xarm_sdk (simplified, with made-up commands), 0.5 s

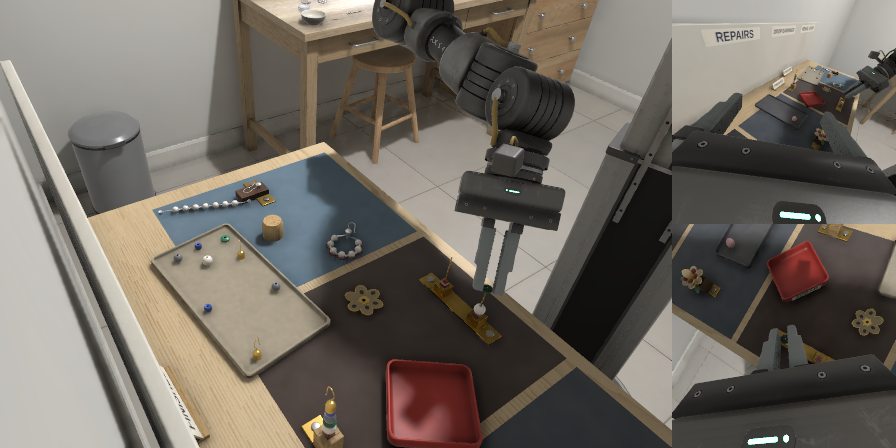R 403 -112 78, 57 25 -78, 40 -92 0, 12. L 604 259 214, 24 -94 -24, -97 -23 -7, 110. Base. Camera 842 -10 507, -61 -46 -65, -63 77 4
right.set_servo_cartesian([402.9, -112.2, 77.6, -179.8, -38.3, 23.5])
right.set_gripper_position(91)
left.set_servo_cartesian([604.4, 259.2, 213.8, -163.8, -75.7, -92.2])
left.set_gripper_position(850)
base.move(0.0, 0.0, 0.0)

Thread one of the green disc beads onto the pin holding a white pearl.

right.set_servo_cartesian([402.5, -112.7, 60.8, -179.8, -38.3, 23.5])
right.set_gripper_position(0)
left.set_servo_cartesian([604.3, 258.9, 213.9, -163.8, -75.7, -92.2])
base.move(-0.2, 0.0, 0.0)
